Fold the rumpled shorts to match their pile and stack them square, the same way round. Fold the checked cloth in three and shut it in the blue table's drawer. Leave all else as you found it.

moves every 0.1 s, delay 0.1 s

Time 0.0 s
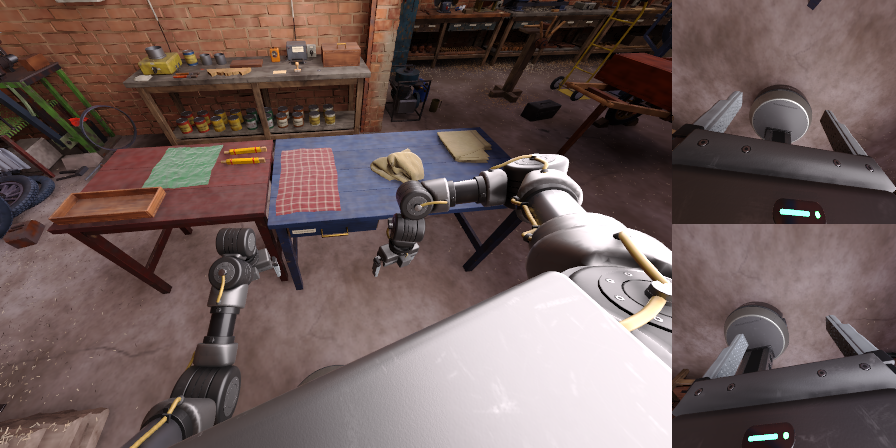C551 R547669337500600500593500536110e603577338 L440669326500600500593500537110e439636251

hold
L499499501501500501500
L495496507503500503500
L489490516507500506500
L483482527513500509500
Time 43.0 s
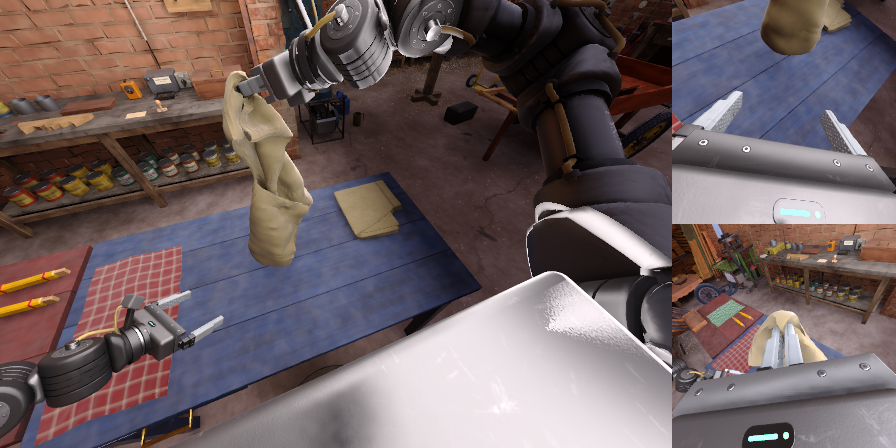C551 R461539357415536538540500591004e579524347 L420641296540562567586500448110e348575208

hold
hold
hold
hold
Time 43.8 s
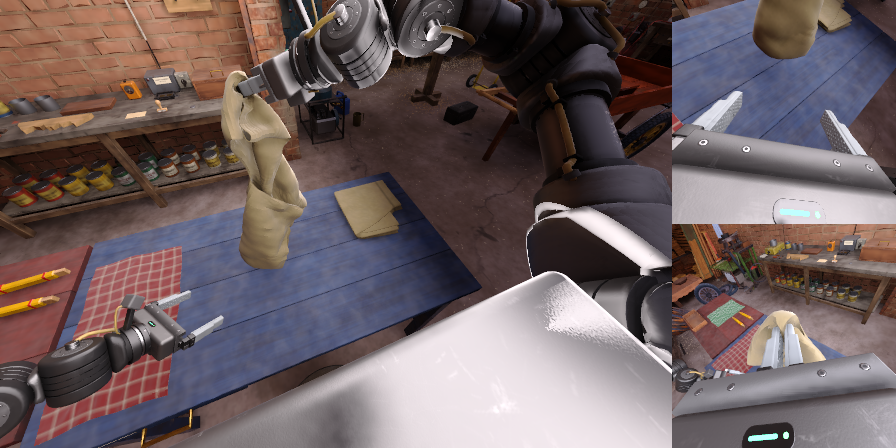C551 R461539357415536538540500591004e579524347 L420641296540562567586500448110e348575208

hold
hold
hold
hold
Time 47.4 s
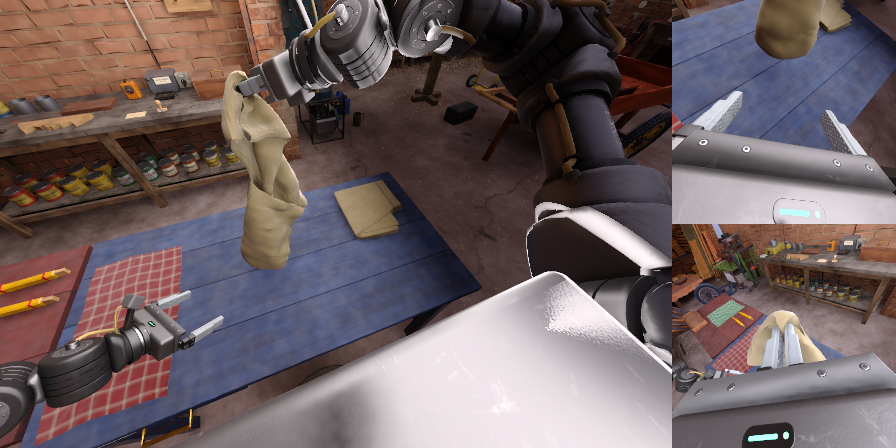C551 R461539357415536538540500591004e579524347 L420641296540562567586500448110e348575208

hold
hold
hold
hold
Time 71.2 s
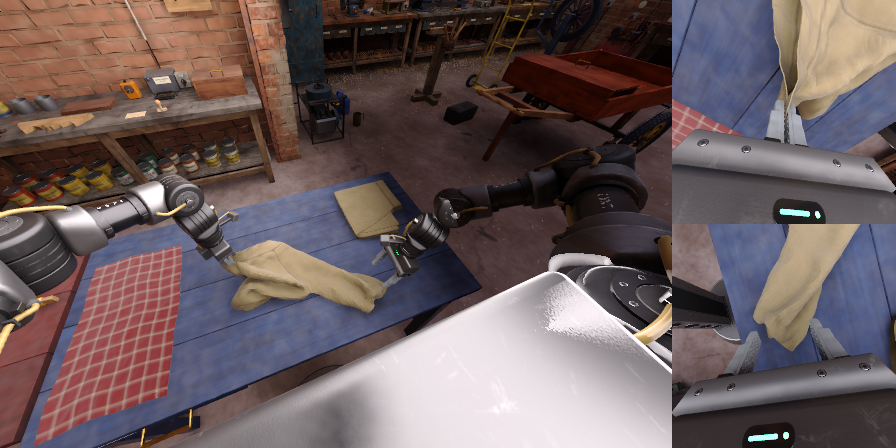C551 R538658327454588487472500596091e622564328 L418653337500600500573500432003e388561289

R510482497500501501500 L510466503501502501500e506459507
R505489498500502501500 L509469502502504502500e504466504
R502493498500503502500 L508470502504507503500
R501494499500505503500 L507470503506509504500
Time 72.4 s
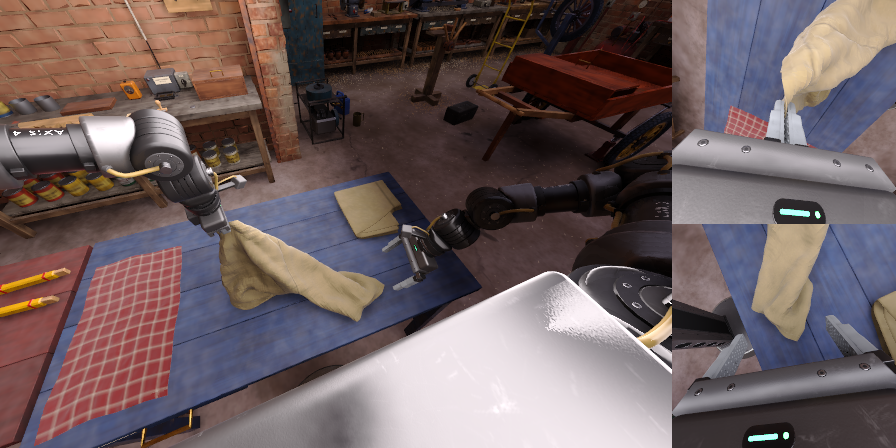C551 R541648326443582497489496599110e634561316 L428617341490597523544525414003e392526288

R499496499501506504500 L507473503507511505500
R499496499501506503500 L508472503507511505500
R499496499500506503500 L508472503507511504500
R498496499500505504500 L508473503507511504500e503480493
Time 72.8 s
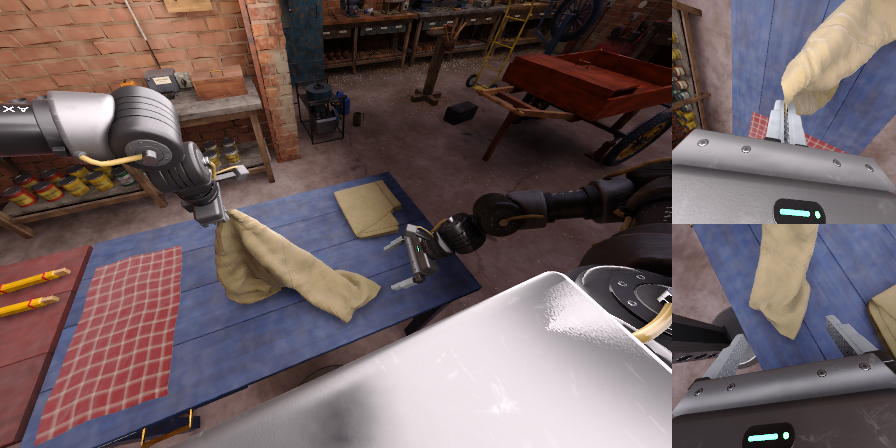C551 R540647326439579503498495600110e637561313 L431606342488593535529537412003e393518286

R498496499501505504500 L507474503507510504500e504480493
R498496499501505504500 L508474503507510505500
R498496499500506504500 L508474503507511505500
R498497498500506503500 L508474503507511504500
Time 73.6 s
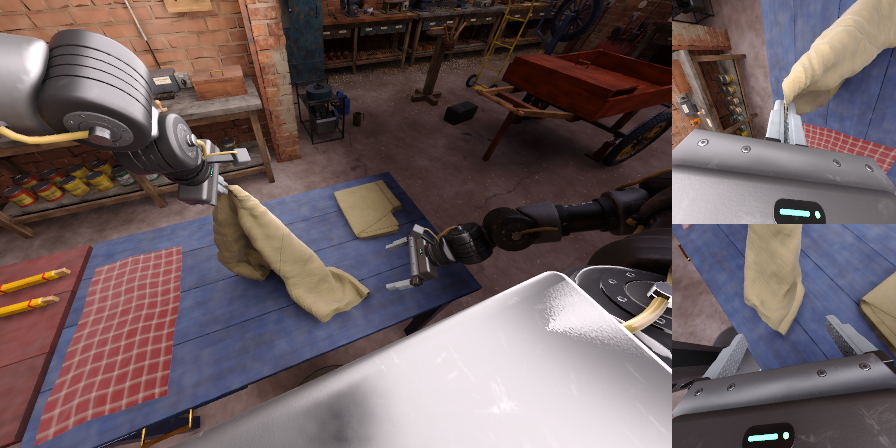C552 R538644325432571515515494599110e640562308 L438584345491582557493556418003e394506280

R496497498500505504500 L509477502507511504500
R496497497500505504500 L508478502507511504500e498488490
R495498497500505504500 L508478502507511505500
R495498497501506503500 L508479502507511505500
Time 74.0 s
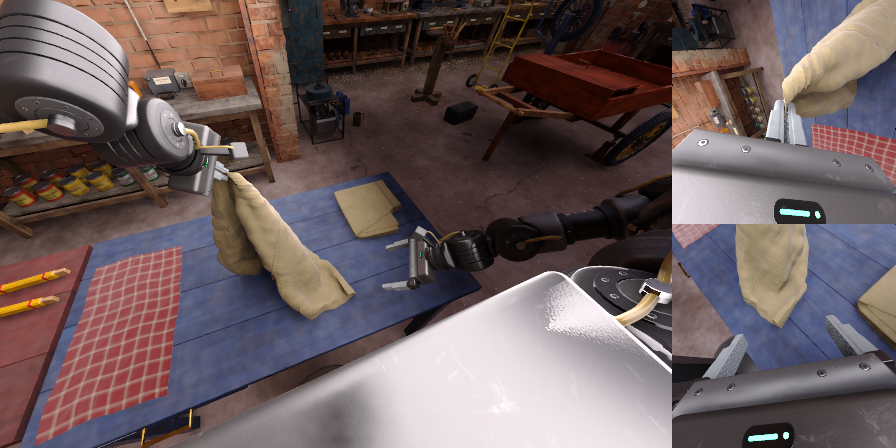C552 R537643324429568519522495597110e640563307 L441576346495576565479563425003e393501276

R494497497501506503500 L508479501507511504500
R494497497501505504500 L508480501508511504500e492501494
R494498496500505504500 L508482501508510504500
R493499495500505504500 L508482502507511504500
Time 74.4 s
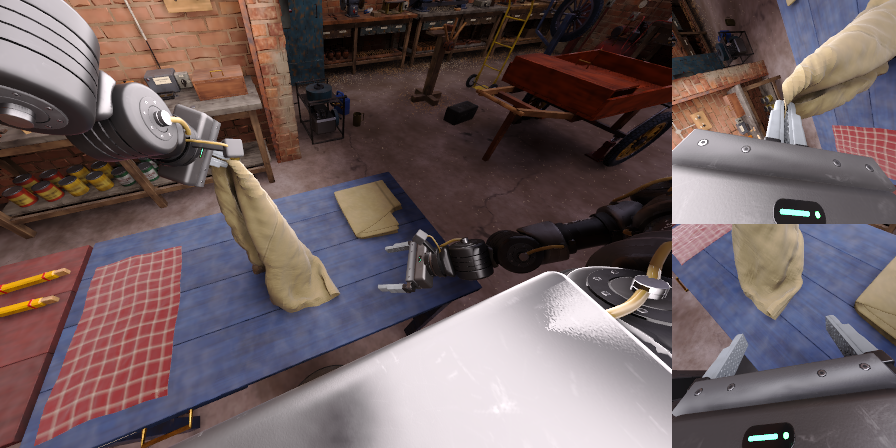C551 R534642323428564526531496595110e640565308 L445566346502568573462568437003e390500273

R493498496501506504500 L508482502507511504500
R493498496501506504500 L508483501507511504500
R492498495501505504500 L508485500507511505500
R491498495500505503500 L508486500507511505500
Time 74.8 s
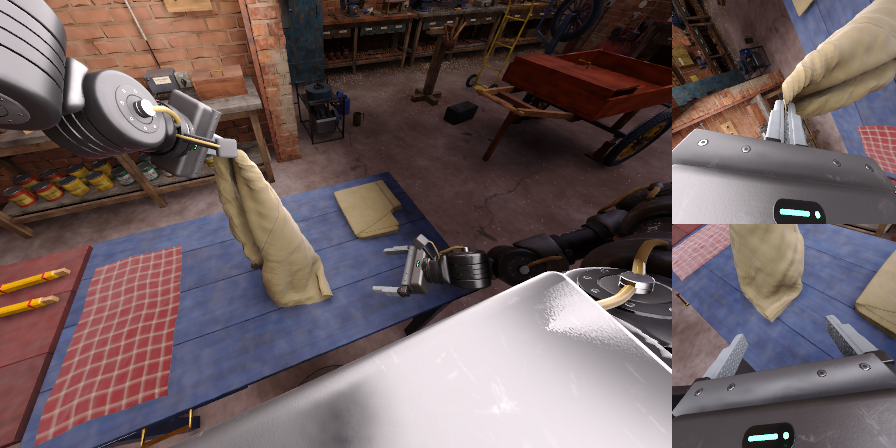C551 R531641321427560532538497593110e638570309 L448560347509562578451571449003e387500271

R491499495500506503500e491516507 L508487500507510504500
R491499494500506504500 L507487500507510504500
R491499494501505504500 L507489500507510504500
R492499494501504503500 L506491499506509503500
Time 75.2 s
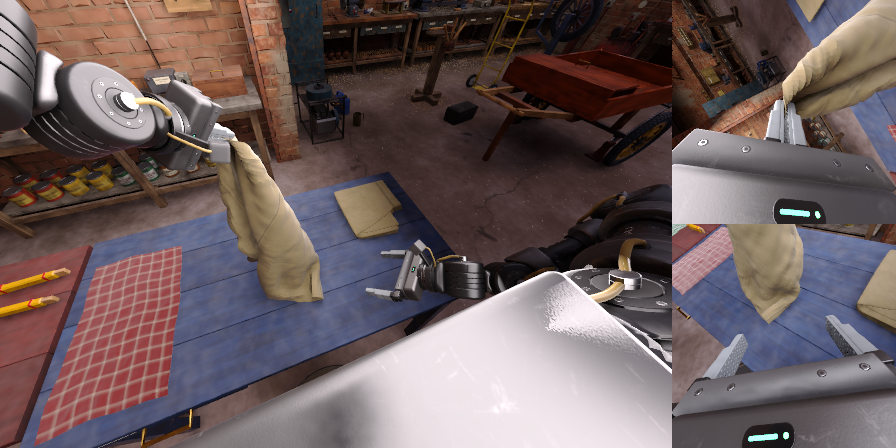C552 R528641319426556538545499589110e634578311 L451555347516555582439571464003e383502269

R492499495500503502500e500521488 L505493499505507502500
R495500497500503502500e508521476 L504495499504505502500
Re508513479 L502497499502503501500
hold
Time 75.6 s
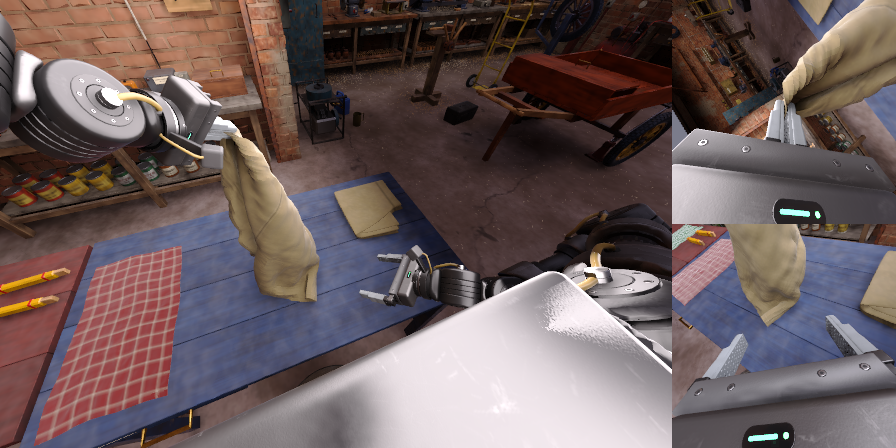C551 R525640317427554541549500587110e635585304 L453553347523551583434571475003e381504268

hold
hold
hold
L500499500
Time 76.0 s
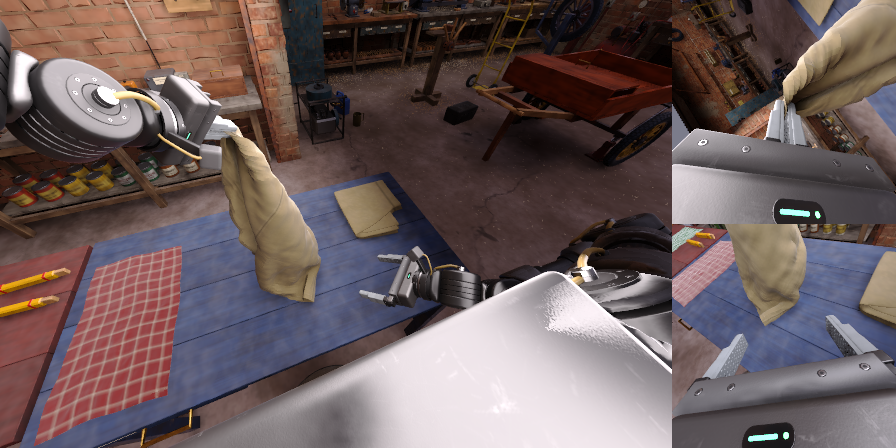C552 R525641317426554541549500587110e636585304 L453553347523551583434571475003e381504268

hold
hold
hold
hold
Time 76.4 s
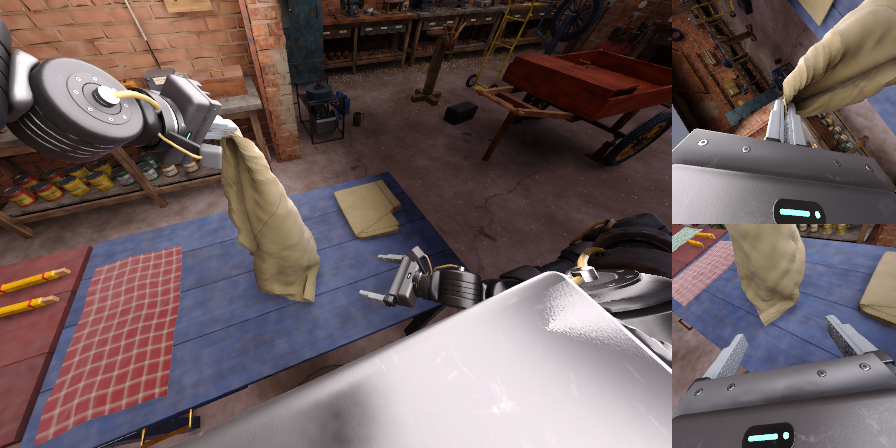C551 R525641317426554541549500587110e635585304 L453553347523551583434571475003e380504268

hold
hold
hold
hold
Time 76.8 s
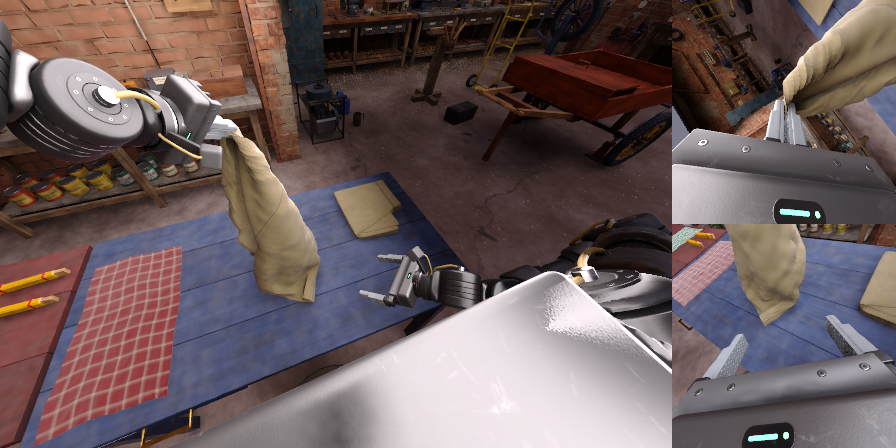C551 R525641317426554541549500587110e635585304 L453553347523551583434571475003e380504268

hold
hold
hold
hold
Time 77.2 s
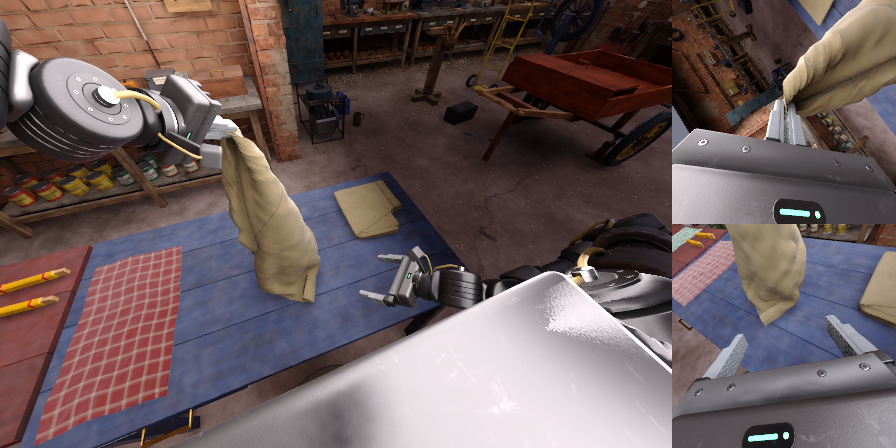C552 R525641317426554541549500587110e635585304 L453553347523551583434571475003e380504268

hold
hold
hold
hold
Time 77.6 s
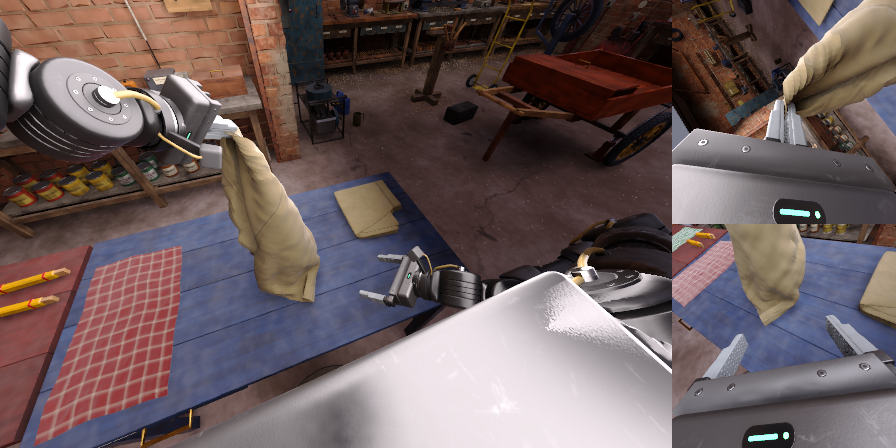C551 R525641317426554541549500587110e635585304 L453553347523551583434571475003e380504268

hold
hold
hold
hold
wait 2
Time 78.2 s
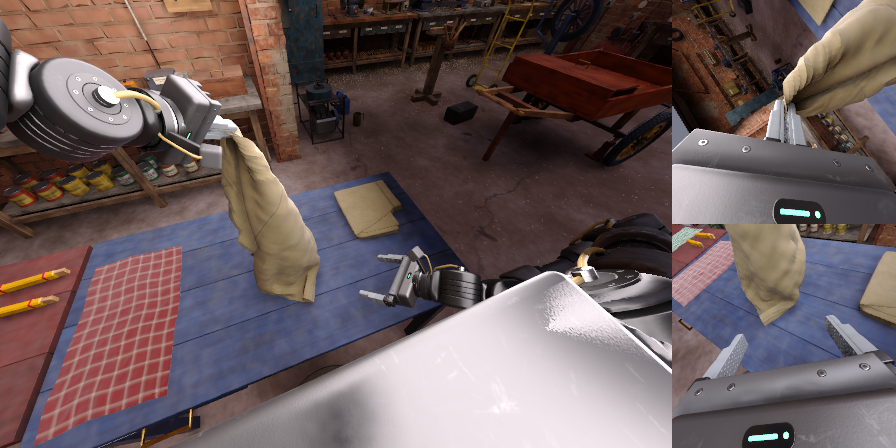C551 R525641317426554541549500587110e635585304 L453553347523551583434571475003e380504268

hold
hold
hold
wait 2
L499497500501498500500
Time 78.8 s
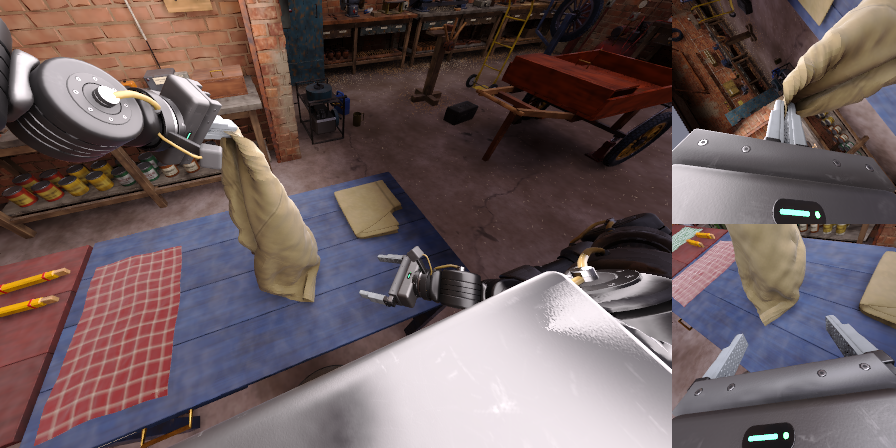C551 R525641317426554541549500587110e635585304 L453553347523551583434571475003e380504268

L497494500501496500500
L496491500500494500500
L495489501500493500500
L494487501500491501500
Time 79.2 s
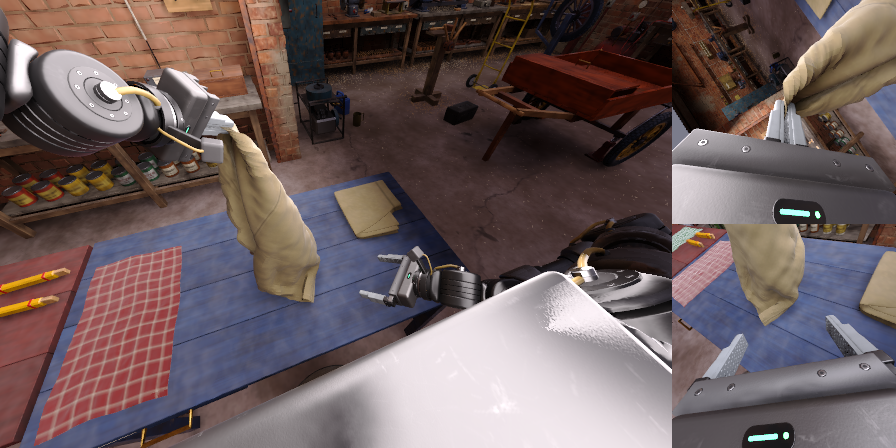C551 R525641317426554541549500587110e635585304 L451549348515550585437571469003e384500268

L492487501500490501500
L492485502500489500500
L492485502501489500500
L492485501501489500500
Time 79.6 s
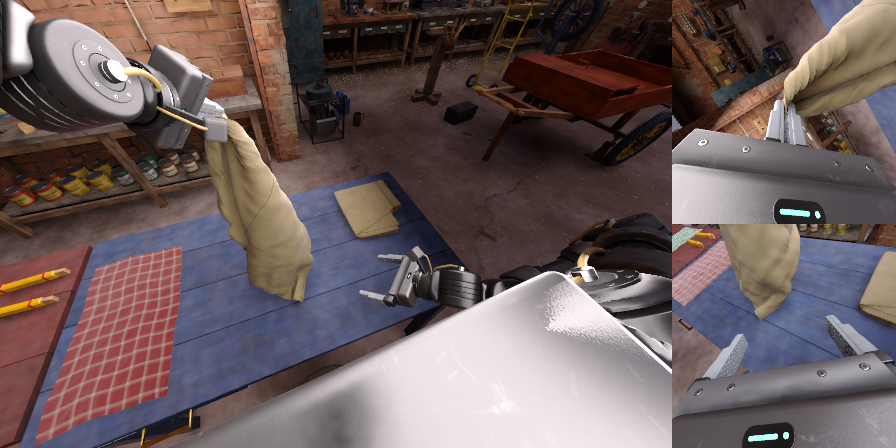C551 R525641317426554541549500587110e635585304 L448544349503550586441571461003e391492267

L492486501500489500500e520481496
L492486501500489500500e521481495
L492485501500489501500e523479493
L493485500500489500500e525478491
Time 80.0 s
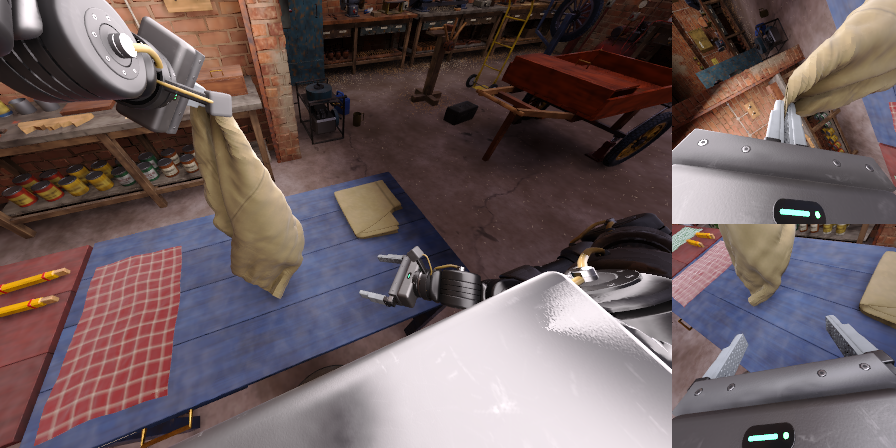C552 R525641317426554541549500587110e635585304 L445538349490550586448571452003e400484265

L493485500500490500500e523481491
L492486500500490500500e524482491
L492486501500489500500e526482491
L492486501501489500500e525485493
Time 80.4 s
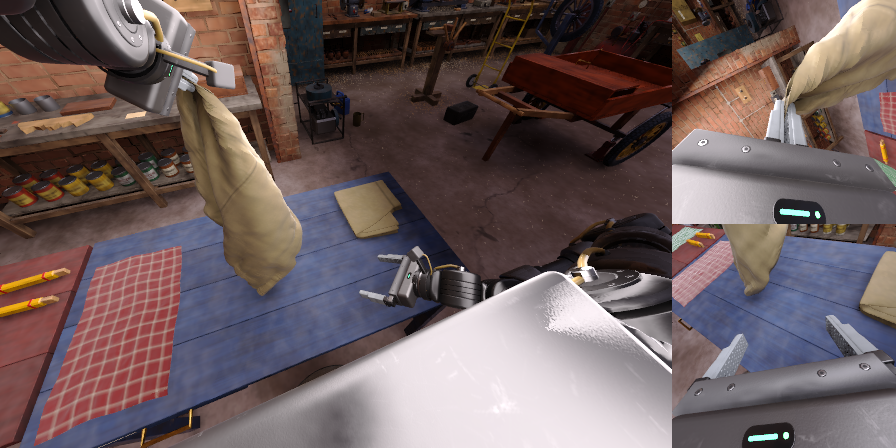C551 R525641317426554541549500587110e636585304 L441532350475551583457571444003e410476261

L492486500501489501500e524487492
L492485500500489501500e526487491
L493485500500490500500e524489493
L493486500500490500500e521492495
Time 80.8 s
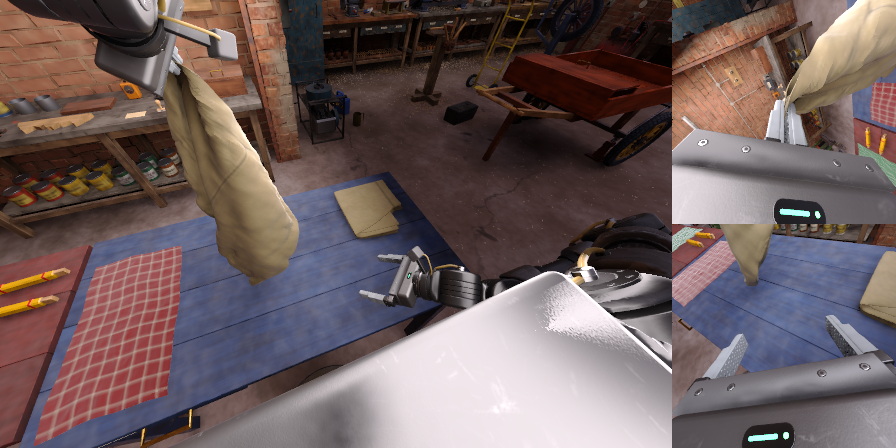C552 R525641317426554541549500587110e635585304 L438527350464550579464571439003e420471258

L493489500500491500500e519493496
L495491500500493500500e517494495
L497493500500495500500e513495496
L499495499e508497497
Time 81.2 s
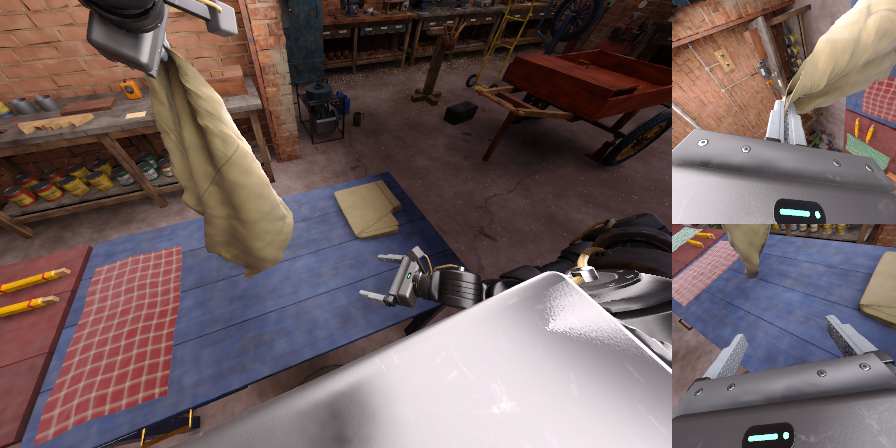C552 R525641317426554541549500587110e635585304 L436523350456551574472570435003e427469257

Le503498498
hold
hold
hold
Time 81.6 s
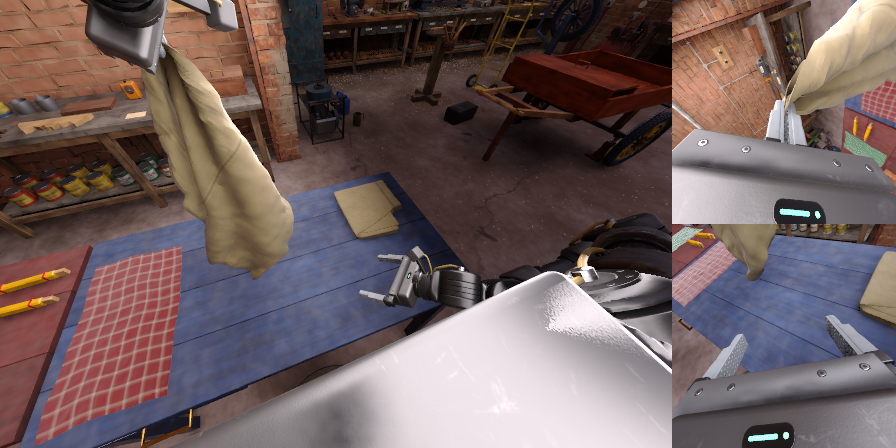C551 R525641317426554541549500587110e635585304 L436523350456551574472570435003e428469256

hold
hold
hold
hold
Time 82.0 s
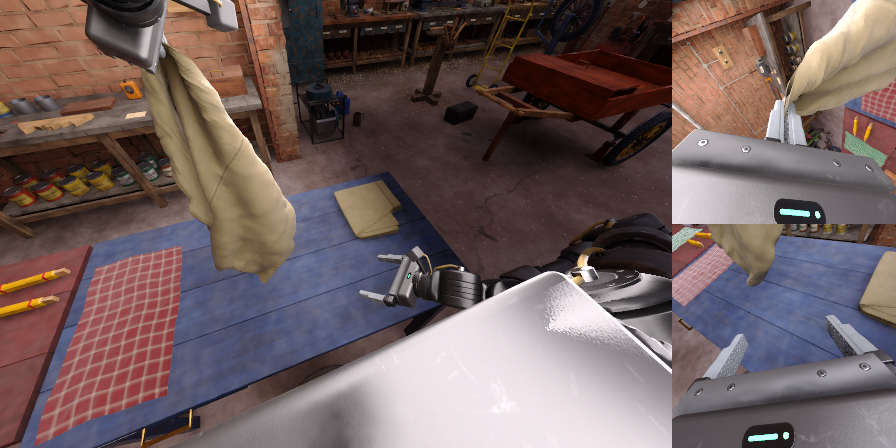C551 R525641317426554541549500587110e635585304 L436523350456551574472570435003e428469256

hold
hold
hold
hold
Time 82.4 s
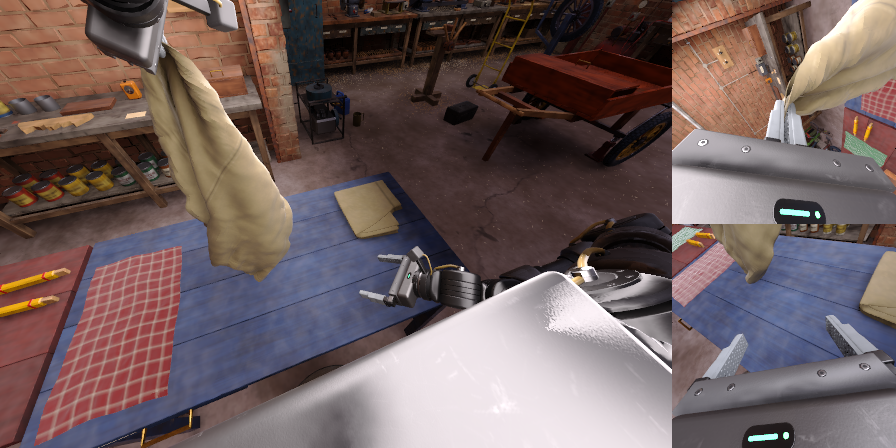C552 R525641317426554541549500587110e635585304 L436523350456551574472570435003e428469256

hold
hold
hold
hold
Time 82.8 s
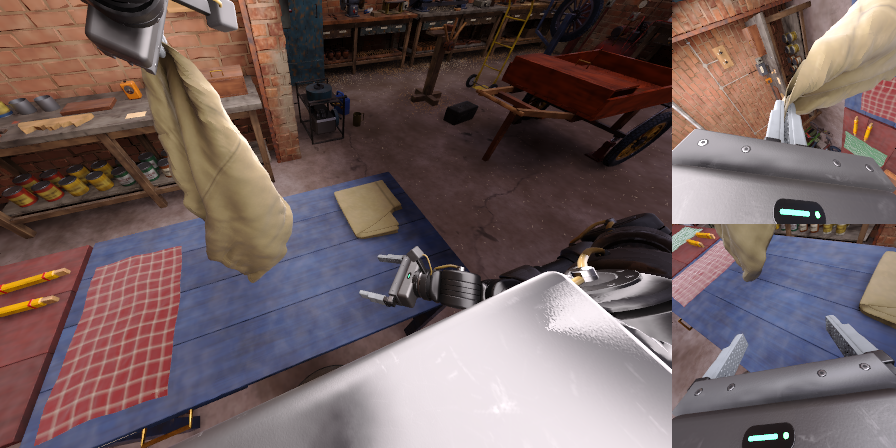C551 R525641317426554541549500587110e635585304 L436523350456551574472570435003e428469256

hold
hold
hold
hold
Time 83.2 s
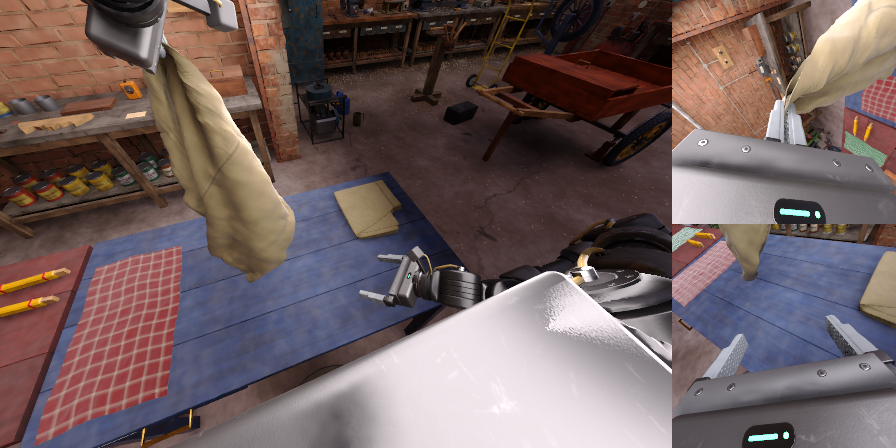C551 R525641317426554541549500587110e635585304 L436523350456551574472570435003e428469256

hold
hold
hold
hold
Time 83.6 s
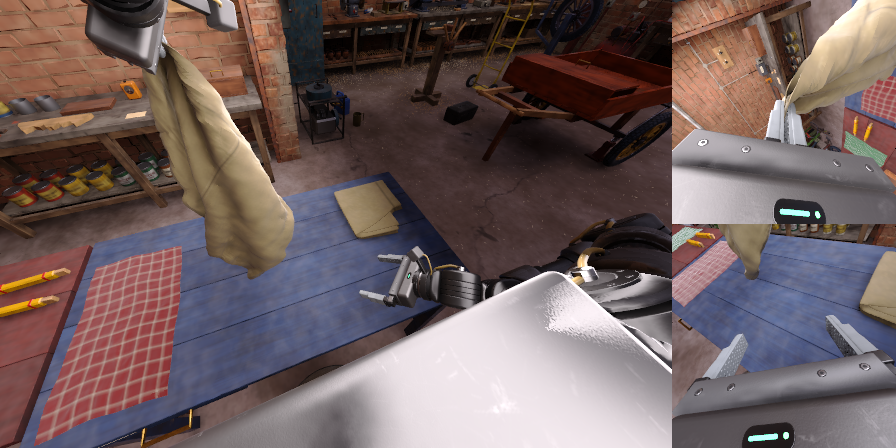C552 R525641317426554541549500587110e635585304 L436523350456551574472570435003e428469256

hold
hold
hold
hold
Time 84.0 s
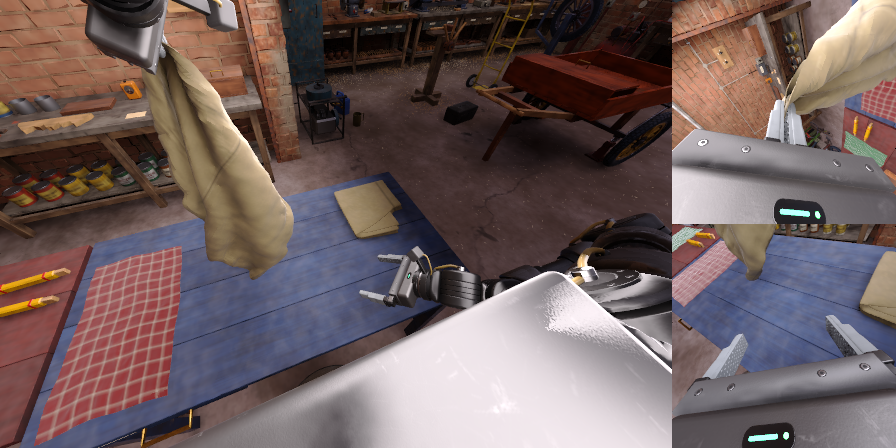C552 R525641317426554541549500587110e635585304 L436523350456551574472570435003e428469256

hold
hold
hold
hold
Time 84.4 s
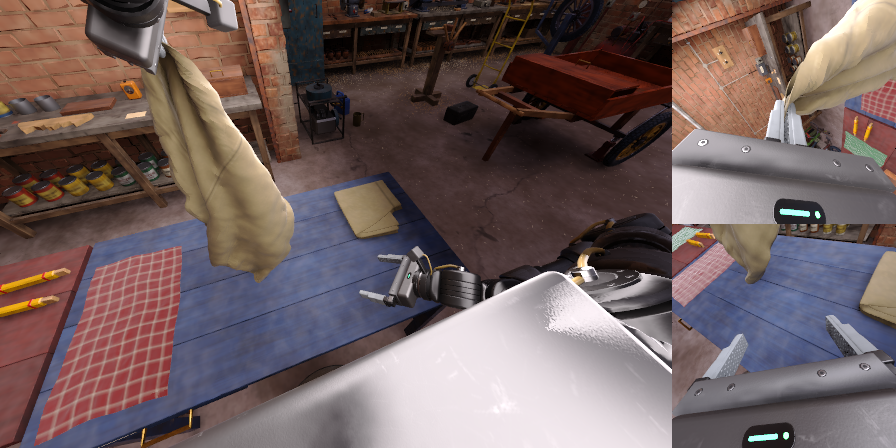C552 R525641317426554541549500587110e635585304 L436523350456551574472570435003e428469256

hold
hold
hold
hold
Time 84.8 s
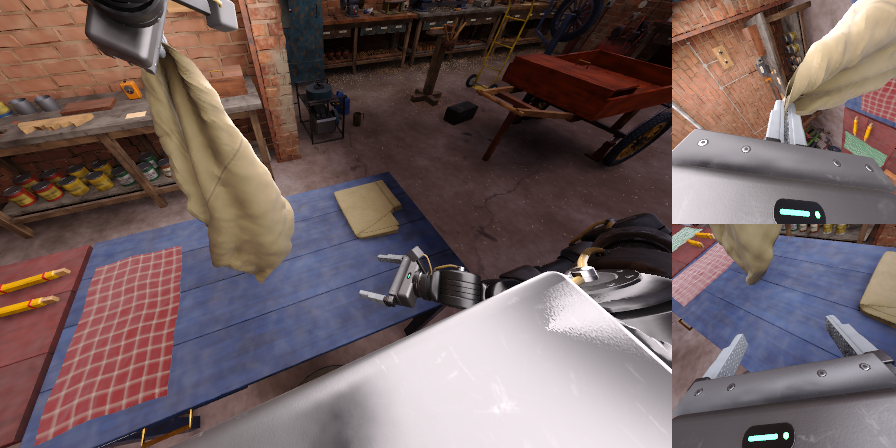C552 R525641317426554541549500587110e635585304 L436523350456551574472570435003e428469256

hold
hold
hold
hold
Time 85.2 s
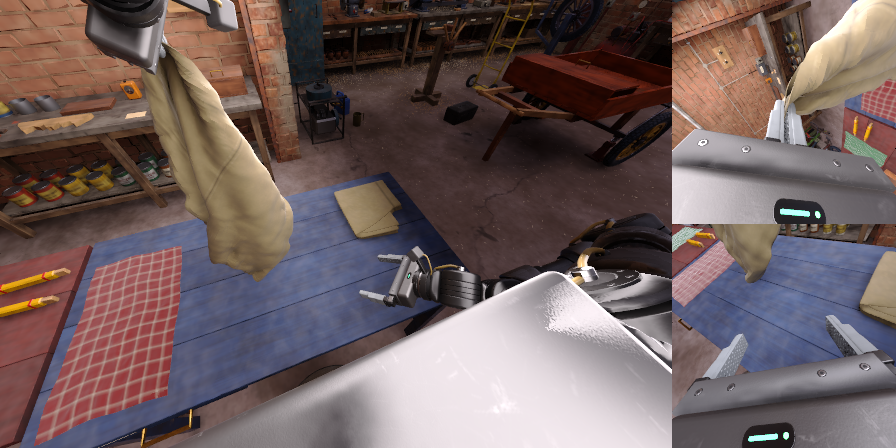C552 R525641317426554541549500587110e635585304 L436523350456551574472570435003e428469256

hold
hold
hold
hold
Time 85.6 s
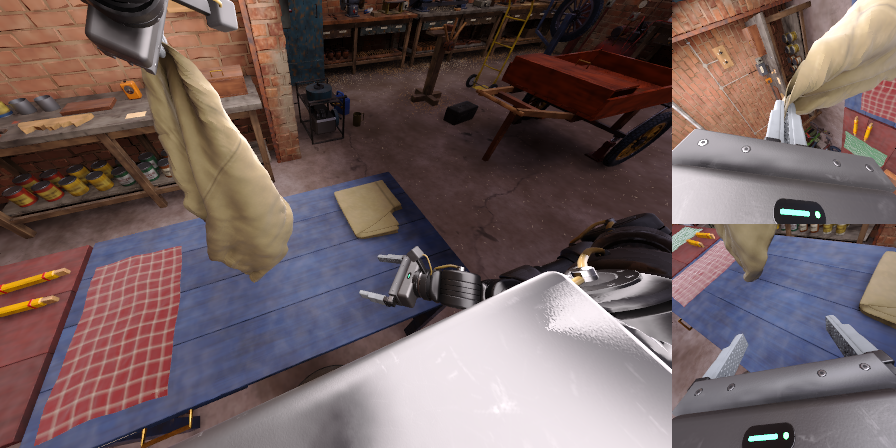C552 R525641317426554541549500587110e635585304 L436523350456551574472570435003e428469256

hold
hold
hold
hold
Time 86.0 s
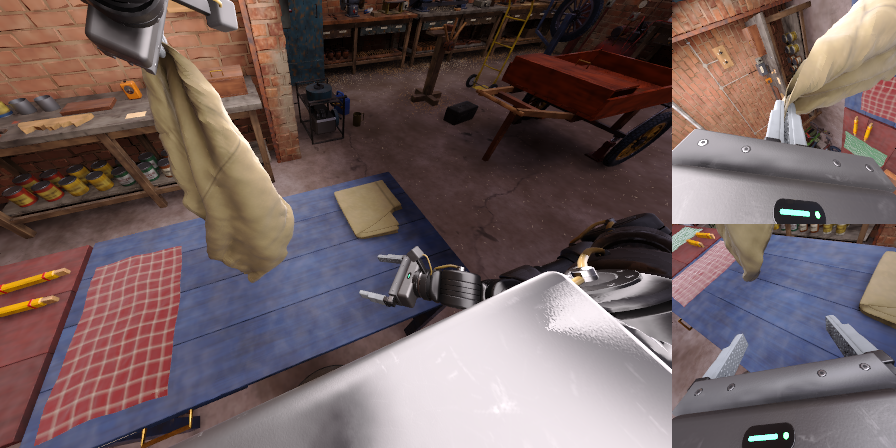C551 R525641317426554541549500587110e635585304 L436523350456551574472570435003e428469256

hold
hold
hold
hold
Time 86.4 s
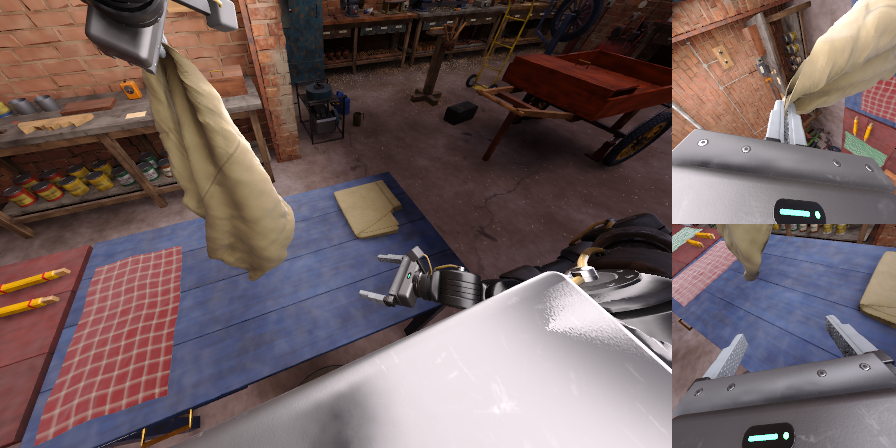C552 R525641317426554541549500587110e635585304 L436523350456551574472570435003e428469256

hold
hold
hold
hold
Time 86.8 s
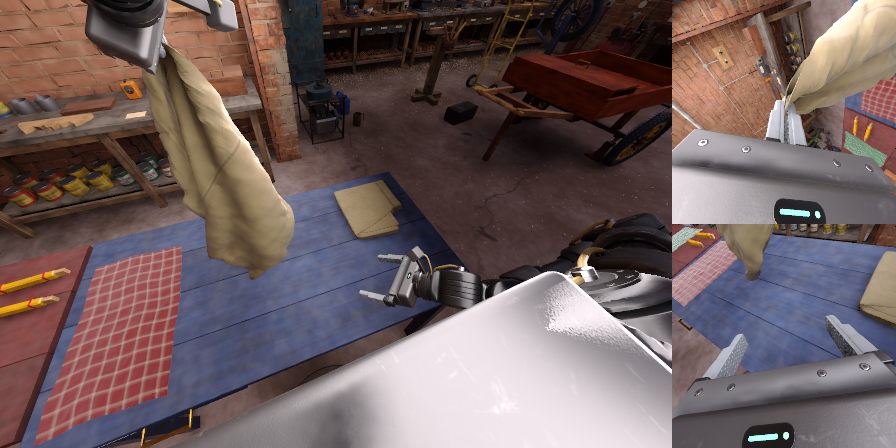C552 R525641317426554541549500587110e635585304 L436523350456551574472570435003e428469256

hold
hold
hold
hold
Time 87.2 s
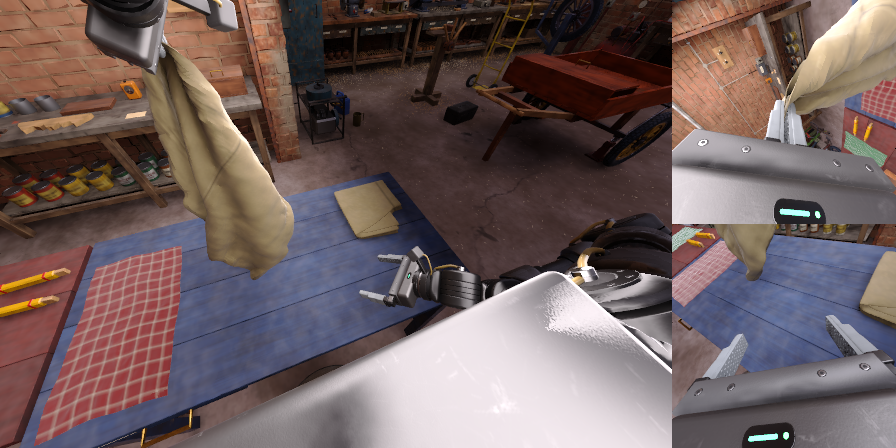C552 R525641317426554541549500587110e635585304 L436523350456551574472570435003e428469256

hold
hold
hold
hold
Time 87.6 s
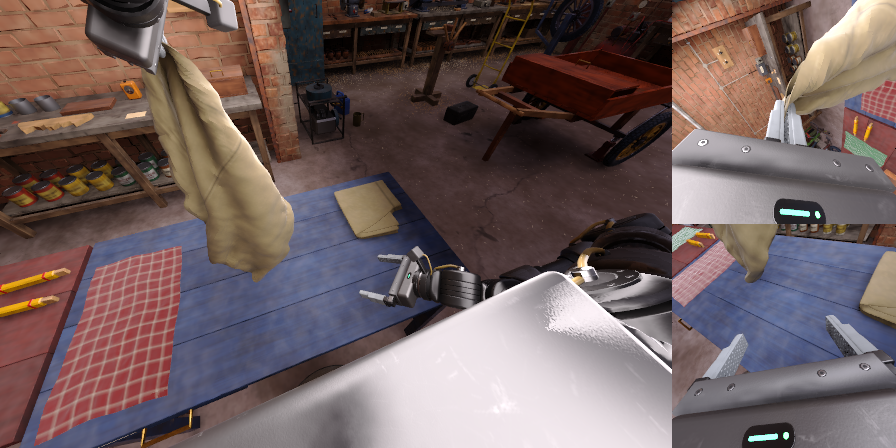C552 R525641317426554541549500587110e635585304 L436523350456551574472570435003e428469256

hold
hold
hold
hold
R498498503500499500500 L500500499501502500500
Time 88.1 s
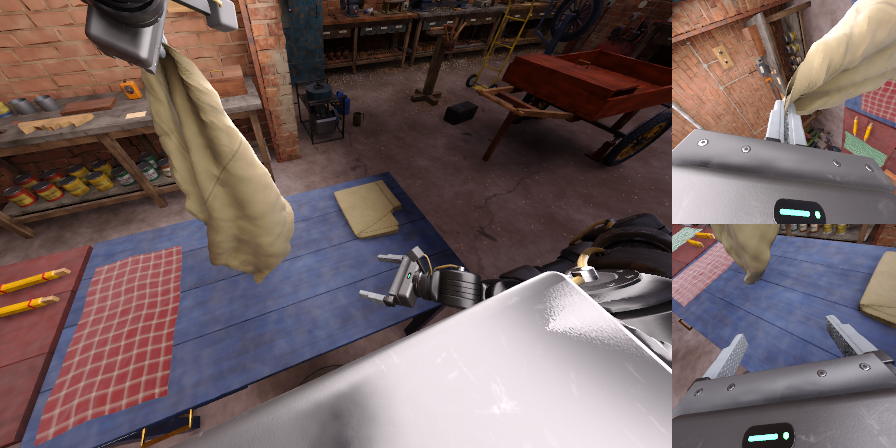C552 R525641317426554541549500587110e635585304 L436523350456551574472570435003e428469256

R496496506500498501500 L500501499501504500500
R494494509501496502500 L499501500500506500500
R492493511501495502500 L499501500500508500500
R490491514501494503500 L501502499500510500500
